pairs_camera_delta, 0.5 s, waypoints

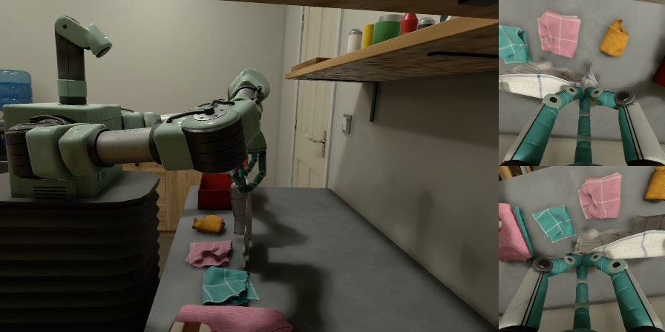R -11 53 838, -5 98 20, 60 -13 79, 0, tips 0 -9 144, 6 4 143, -5 3 143. L -25 19 1000, -5 98 20, -65 -18 74, 3, tips 0 13 144, 6 0 147, -9 1 147. Base. Camera 443, 4 -98 -20

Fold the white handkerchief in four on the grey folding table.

R: position x=+41 y=+42 z=+12 rotation rx=-0.1 ry=-0.1 rz=+0.0 thumb thumb_x=+0 thumb_y=+10 thumb_z=-6 index index_x=-13 index_y=-8 index_z=-9 middle middle_x=+13 middle_y=-7 middle_z=-9 | L: position x=+42 y=+42 z=+11 rotation rx=+0.1 ry=-0.3 rz=-0.4 grip=+8 thumb thumb_x=+0 thumb_y=-9 thumb_z=-5 index index_x=-22 index_y=+9 index_z=-16 middle middle_x=+24 middle_y=+8 middle_z=-15 | base forward=+0 left=+0 turn_left=+0.0
